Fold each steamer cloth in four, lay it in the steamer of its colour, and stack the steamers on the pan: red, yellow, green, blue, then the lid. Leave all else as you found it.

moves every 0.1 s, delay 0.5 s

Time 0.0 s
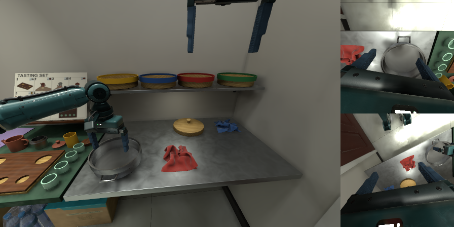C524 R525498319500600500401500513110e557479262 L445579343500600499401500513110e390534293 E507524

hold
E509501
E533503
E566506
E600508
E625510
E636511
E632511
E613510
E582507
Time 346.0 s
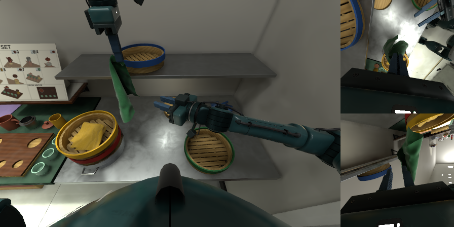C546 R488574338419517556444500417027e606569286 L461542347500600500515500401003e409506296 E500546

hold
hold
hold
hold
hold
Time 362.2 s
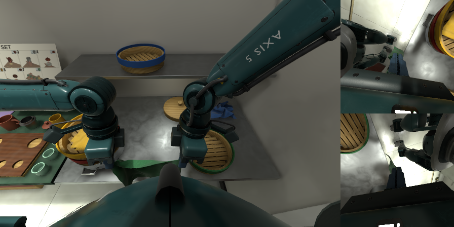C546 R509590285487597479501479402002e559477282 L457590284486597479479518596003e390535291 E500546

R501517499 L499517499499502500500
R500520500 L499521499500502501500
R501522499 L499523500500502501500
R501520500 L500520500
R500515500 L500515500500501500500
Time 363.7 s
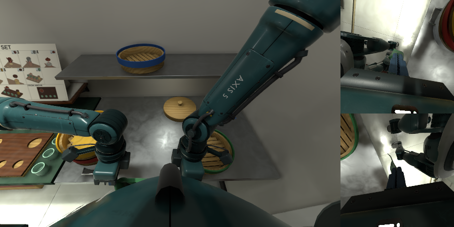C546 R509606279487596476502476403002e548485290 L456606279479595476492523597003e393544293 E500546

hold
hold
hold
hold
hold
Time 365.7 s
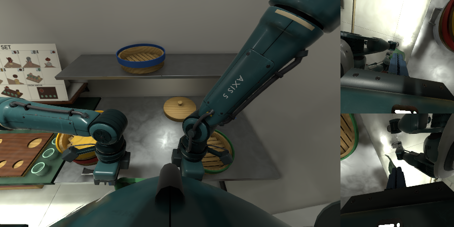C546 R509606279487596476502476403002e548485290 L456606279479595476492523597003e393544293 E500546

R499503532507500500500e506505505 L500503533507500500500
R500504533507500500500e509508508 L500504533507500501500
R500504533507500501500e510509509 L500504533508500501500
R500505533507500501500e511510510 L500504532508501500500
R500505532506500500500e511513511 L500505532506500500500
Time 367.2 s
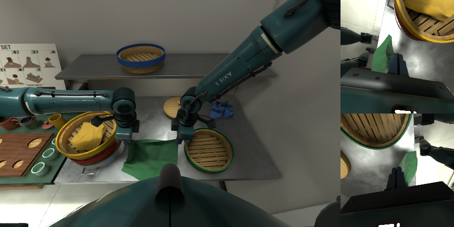C546 R508612318485599497501497400002e557497300 L456612317479598498492501600003e397543297 E500546

R500516527e511533511 L500515527
R501516527e512536510 L499516527
R501516526e511537508 L499517526
R500517526e507537506 L499517526
R500518526e504540505 L500517526
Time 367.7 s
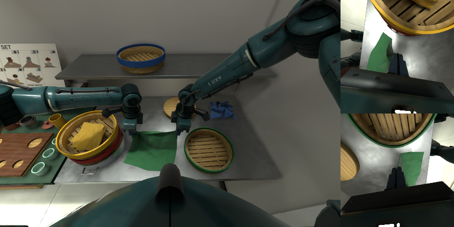C546 R508619334486599499501499400002e559509306 L456619334479598499492499600003e402546300 E500546

R501519526e500537503 L500518525
R502518525501501499500 L500517524
R500515520 L499515520
R499512514 L499512515
R500506508 L499506508
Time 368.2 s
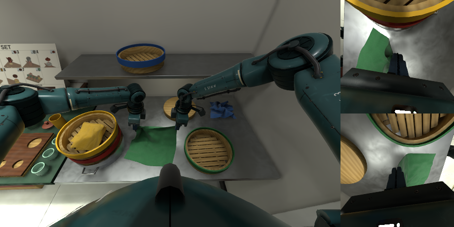C546 R508628348485599499501499400002e564527311 L455627347479598499492499600003e410550304 E500546

hold
hold
hold
L499500500
hold
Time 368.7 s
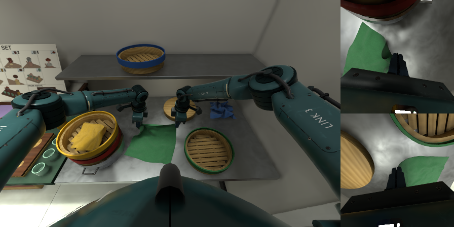C546 R508636357486599499501499400002e561543312 L456636357479598499492500600003e419556306 E500546

hold
Re502502500
R500500500e508511499
Re511516498
Re512520497
Re511521496
Re510523495
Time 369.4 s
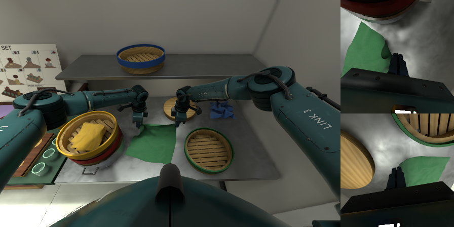C546 R508636358486599499501500400002e560543312 L456636358479598499492499600003e419556306 E500546

Re508523494
Re506523494
Re504523493
Re502523493
Re500524492
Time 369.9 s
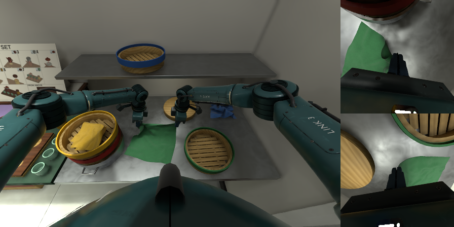C546 R508636358486599499501499400002e565551311 L455635358479598499492499600003e419555306 E500546

R501501500e499524491
Re497523491
Re495523490
Re493522490
Re491521490
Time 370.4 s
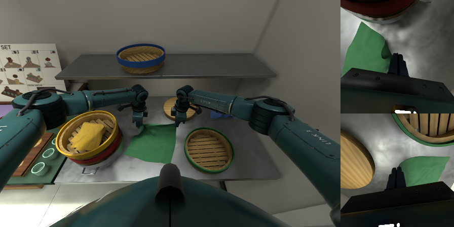C546 R508636358486599499501499400002e568563307 L456635358479598499492499600003e419555306 E500546

Re489520489
R501499499e490517490
R500495495501500499500e500510494 L499497500500501502500
R499491491502500499500 L499493499500501504500
R499487485503500499500 L499489498500502506500
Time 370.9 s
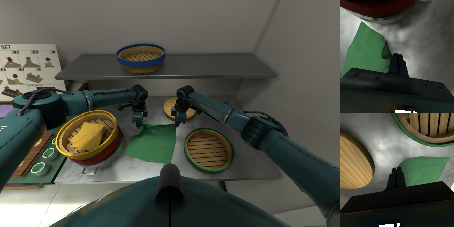C546 R508636358485599499501499400002e566575302 L456635358479598499492499600003e419555306 E500546

R498485481503501500500 L498488496500502508500
R497486479504501500500 L497490495499502509500
R496489479504501500500 L497492494499502509500e508491504
R496492480503500499500 L498495493499502509500
R496494480503500499500 L498496492500502509500
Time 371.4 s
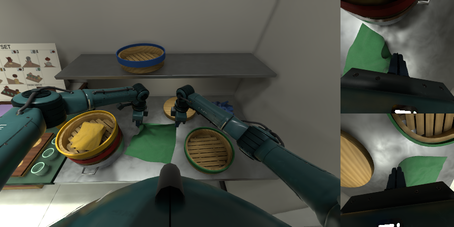C546 R508633356486599501501501400002e564582298 L455633357476597499493499600003e420554306 E500546

R497497480504500500500 L498498491499502508500
R497499480504501500500 L497499490499501508500
R496504481504501500500 L497503488499497507500
R496508482505501499500 L495508486500494506500
R496513482505501499500 L494513483499492506500
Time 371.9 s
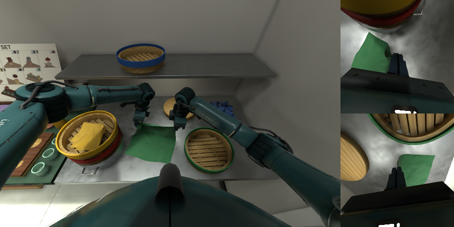C546 R506627346486599507499507400002e571585294 L455629355463593499496499600003e423551308 E500546

R496516482505501499500 L493515482499492506500
R496518482506501499500 L493516482499492506500
R497518482506501500500 L493516482500492506500
R497517483505501500500e502514483 L493515483500493505500
R497517483505501499500e501514482 L493515483499494504500
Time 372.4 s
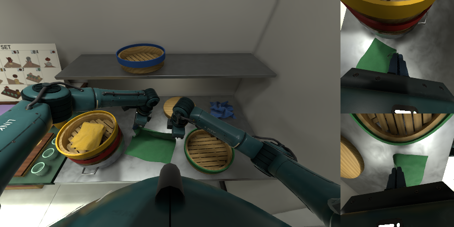C546 R504628336487598516498516401002e575589290 L453630348451587497493500600003e425552309 E500546

R497516483506501499500 L492514485499494504500
R498516484506501499500 L493514485499494504500
R499514487504501499500 L494512488499495504500
R500511490503501499500 L495509492500496503500
R500505495 L495505496500497502500
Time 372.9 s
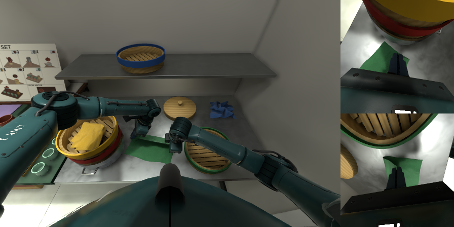C546 R502636328488596525496525403002e576596283 L451637340445583490481500598003e426557308 E500546

L496502499
hold
hold
R502502499 L497501500
R501503497 L497503499
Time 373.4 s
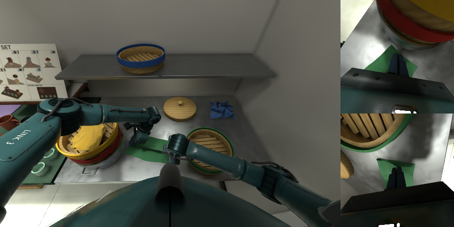C546 R500643321489593534494534406002e577600276 L449643333442579483472500596003e427562307 E500546

R501506495 L497505496
R500508493 L497508493
R499510491 L496510491
R499511490 L496511490500500502500
R498511490499500498500 L497511490
R499509492 L498509492
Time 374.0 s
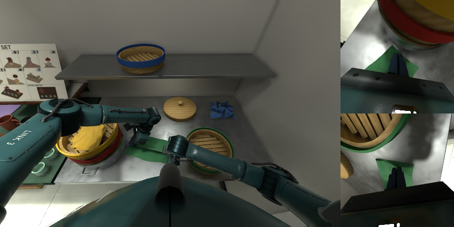C546 R500644320489593534494534406002e577601276 L449644332442579482471500596003e427562306 E500546

R499507493 L498507494
R500505496
hold
L499501500
hold
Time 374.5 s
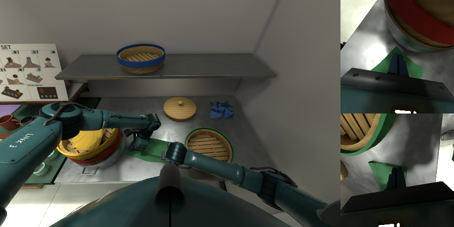C546 R499649316490594534494533406002e576603273 L448648328440578483472500596003e426565305 E500546

hold
L500501501
L500501502
L501500504
L502499505500499499500
L502499505
L502500504
hold
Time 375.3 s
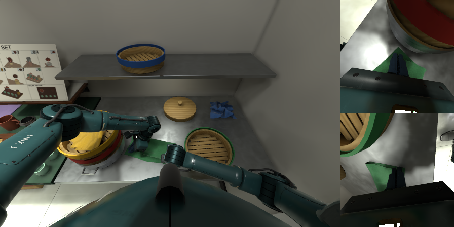C546 R499650315490594534494533406002e575603272 L448650327440578483472500596003e426566305 E500546

hold
hold
R500500499500500500510 L499500500500500500506
R500499499500500500513 L499500500500500500512
R500498498501499501500 L500499500
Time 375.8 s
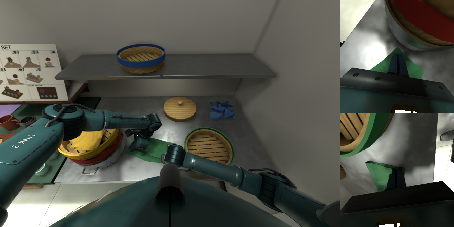C546 R499650315491594534494533406002e576603272 L449649329441579482471500596003e427566305 E500546

R500499499501499501507 L501499500500501500507e502496502
R500499499
R499499499e501498503
Re501499503 L500500500
hold
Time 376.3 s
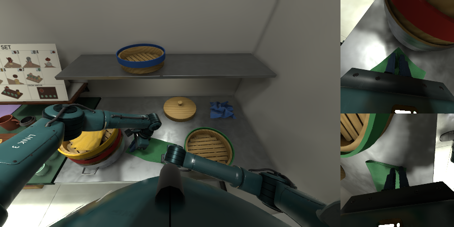C546 R499650315491594534494533406015e576603272 L449649329441579482471500596015e427566305 E500546

hold
hold
R500497497499499500500 L500494500
R500494494499498499503 L501487499500500500503
R500491493498496498500 L502481498
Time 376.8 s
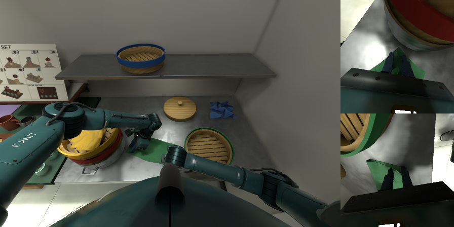C546 R499650314490593534495534406022e577603273 L449649329441579482472500596022e428565306 E500546

R500490492497495498504 L503479497501499500500
R500488495497493498500 L505481497503495497500
R500489497496492498500 L507485497505491495505
R500489499496491497500 L507489496506488493500
R501489500496491497505 L509489495507487493503
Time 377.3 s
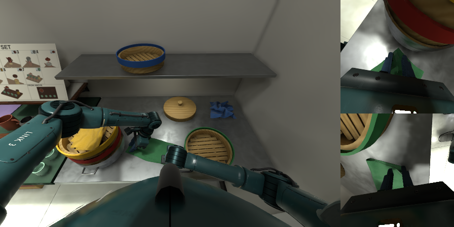C546 R499648313490594533497533406025e577603273 L449645329441579483472500596025e427563306 E500546

R502489500496491497500 L509490495508487493500
R502489501497491497503 L511491495508487493503
R502489502497491497500 L511493494508487492500e486495496
R502489503496491497503 L512494493508487492503
R503490504496492497500 L513495492507487492500
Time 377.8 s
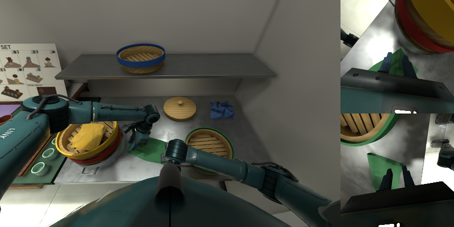C546 R499642311490596526512527404032e577600276 L452637327450584482459495591033e421559306 E500546

R504491504496492497500 L514497492507488493500
R504493504497493498500 L511499494506490494500
R503494504498495498500 L508500496504493496500
R501497502499497499500 L504499498502496498500
L502500499501499499500
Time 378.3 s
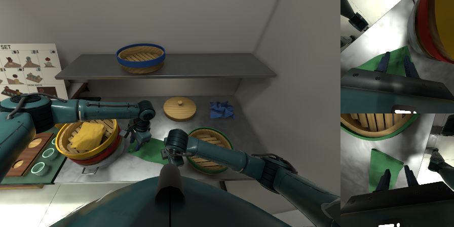C546 R500636311491598518528520406038e577597281 L458633324466593485438490578039e413556304 E500546

hold
hold
hold
R500499506499497500503 L501500499501499499503
R500497512499493500505 L502500498502497498504
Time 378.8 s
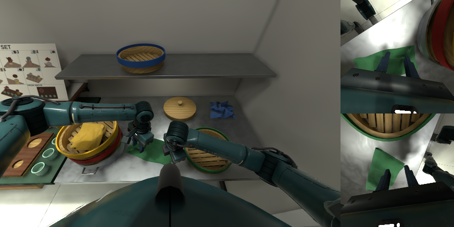C546 R501633313493599513538515409038e577594285 L463632321475596488427489568039e410557302 E500546

R499495518498489499500 L503501498504495496500
R498495521498487499500 L503502498505494495503
R497496524497485499500 L503502498506493495500
R496498524497485499504 L504502498506493495500
R495499523497485499500 L504503498506493495500
R495499521498485499503 L504504498505493494504
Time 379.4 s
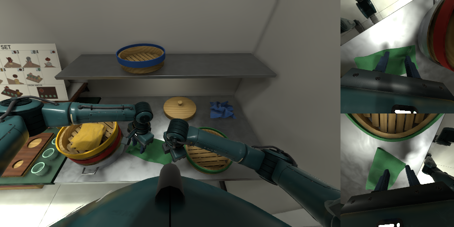C546 R501633315493599513540515410043e576593286 L463632321476596489427489567043e409557301 E500546

R492501521498485499500 L504504499505493494500
R488502522497485499503 L504504499506494495500
R482505522497484498500 L504505499506494495500
R477507522498484499500 L504506499505493495504
R473509520498485499500 L504506499505493495500
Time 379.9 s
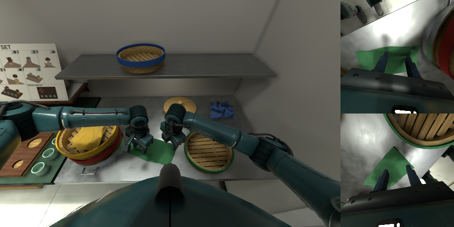C546 R500631327492600505564509423047e572586293 L465633320486599497418490556046e404559298 E500546

R474510517498485499505 L504507499506493495503
R476512511498486499500 L504510500506494495500
R479515507498487499500 L503513500505494495500e497506495
R483520503498489499500 L503517500504494495500
R487524500499492499500 L503520500504495495503
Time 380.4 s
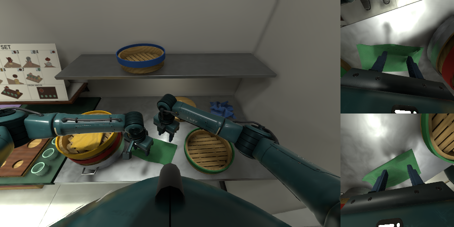C546 R492633338494600498583504444053e560580300 L467636319495600506411493545054e400561295 E500546

R491523498499494500500 L503519500504496496500
R494518498500496500500 L502514500503497498500
R497511499500498500500 L502508500502498499500
hold
hold
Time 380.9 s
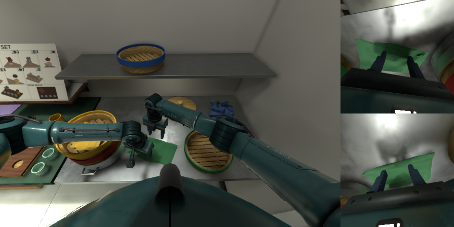C546 R481639344496600493593501464058e540575300 L469640319502599514406497535057e398565292 E500546

hold
hold
R500501500 L500501500
R500502500 L500502501
R499504499 L500504501
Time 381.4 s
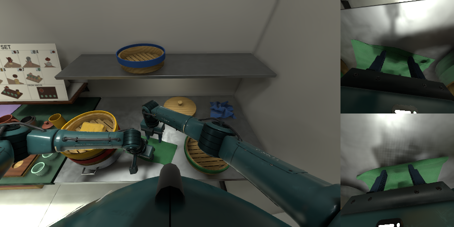C546 R477648343498600492596500471058e532575298 L470648319506598520404500529060e399569290 E500546

R499505498 L500505501
R499506498 L500505501
R500506498 L501505502
R500504498 L501504502
R499503498 L500503501
hold
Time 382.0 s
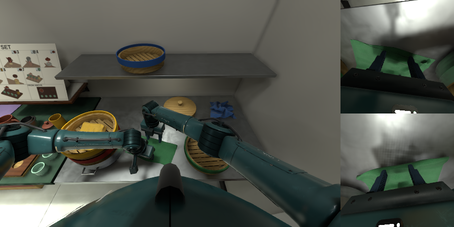C546 R477648343498600492596500471058e532575298 L470648319506598520404500529060e399569290 E500546

hold
R500501500
hold
hold
L500502501
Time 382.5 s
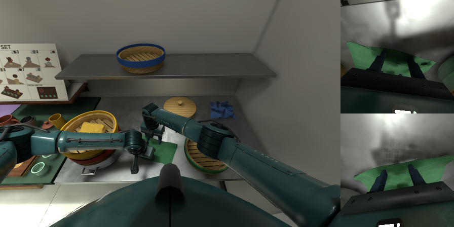C546 R477651342498600492596500471058e531576297 L470651320506598520404500529060e400570290 E500546

R500502500 L500503501
R500503500 L501503500
L501503500
L500503501
R501503499500500500490 L500504501500500500490
R501503499500500500490 L500504501500500500490
R501503500499500500490 L499503500499500500490
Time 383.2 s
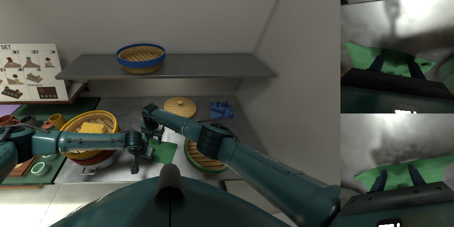C546 R477651342497600492596500471058e531576297 L470652320506598520404500529060e400571290 E500546

L499503499499500500495
hold
hold
R501503500500500499490 L499504500500500500490
R500503500500500499490 L499504500500500500490
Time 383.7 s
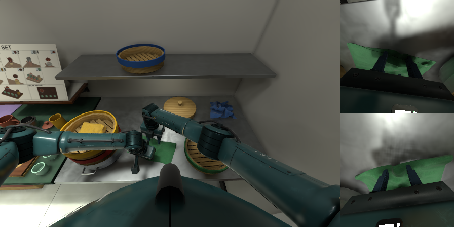C546 R477651342497600492596501471046e531576297 L471652321506598520404500529048e400571290 E500546

R500503500500500500495 L499503499500499500496
R501503500
L499504500499500500500
hold
R501503500500500499490 L499503499499500500490
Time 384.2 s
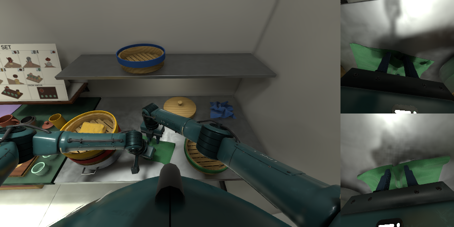C546 R477651342497600492596500471036e531576297 L471652321506598520404500529035e400571290 E500546

R501503500500500499490 L499503499500500500490
R501504499499501500495 L499504500500500500495
hold
R501503500500500500491 L499503500499500500491
R501503500500500499491 L499503500499500500491
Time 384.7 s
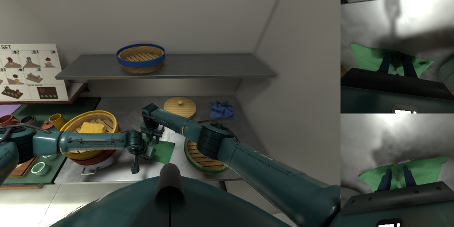C546 R477651342497600492596501471032e531576297 L471652321506598520404500529033e400571290 E500546

R501503500500500500495 L499504500500500500495
R501504500499500500495 L499503499500500500495
hold
R501503500 L500504499
hold
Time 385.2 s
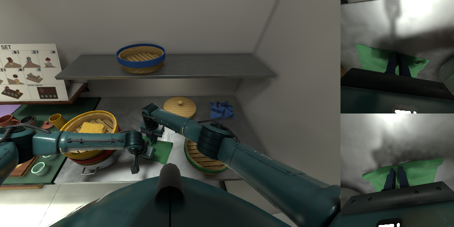C546 R477651342497600492596501471011e531576297 L470652321506598520404500529011e400571290 E500546

R501503500500500500490
L499504499
L499504499499500500490
hold
R501504501
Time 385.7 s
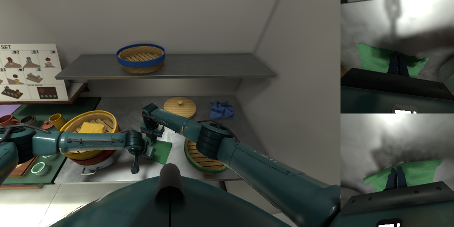C546 R477651342497600492596500471005e531576297 L471652321506598520404500529004e400571290 E500546

hold
hold
R501500501 L499500499
R501496501 L499496499
R501489501 L500489499
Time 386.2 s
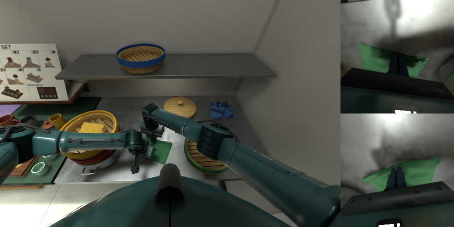C546 R476651342497600492596501471003e531576297 L471652321506598520404500529004e400571290 E500546

R501483501 L500483498
R501481501 L500481499
R501482501500500499500 L500483500
R500486501 L499486500500499500500
R500490500 L500489500
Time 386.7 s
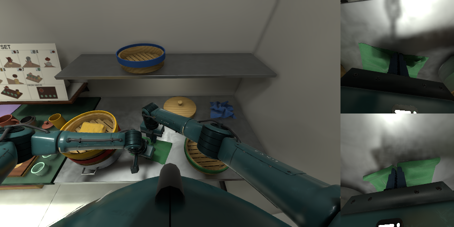C546 R477650342497600491596500471003e532576297 L470651321506598520404500529004e400571290 E500546

R500495500 L500494499
hold
hold
hold
R500494500500499500500 L500495499499499501500
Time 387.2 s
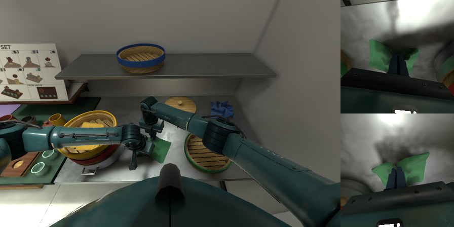C546 R477642342498600492596500471003e535574299 L470642321506598520404500528004e398567290 E500546

R500488499500498500500 L501489498499498501500
R501481498499496501500 L503481498499496500500
R502477497498494501500 L504478497499495500500
R502476497497494501500 L506477497498494501500e504490508
R502479497497494501500 L508480496498494501500
R504482497498494500500 L510482496498494501500
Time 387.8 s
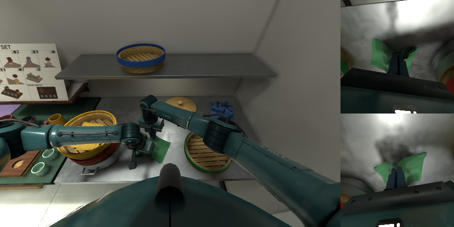C546 R477639342498600491596499472003e536574300 L471640320505598519404500527004e398566290 E500546

R505485496498493500500 L511485496498494500500
R508487496498493500500 L514486496498494500500
R512488496498494500500 L517488496499493500500
R516490496498494500500 L522490496499493500500
R519491496498494500500 L523492496498494500500
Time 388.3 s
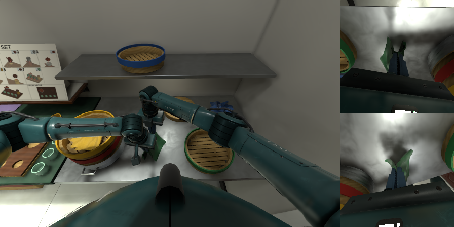C546 R478628340497599488598500482003e540571303 L473629319503598517402500518004e399563293 E500546

R517494497498495500500 L520494497498495500500
R513497498499496500500 L516496498499496500500
R507499499 L509499498
R502500499500499500500
hold
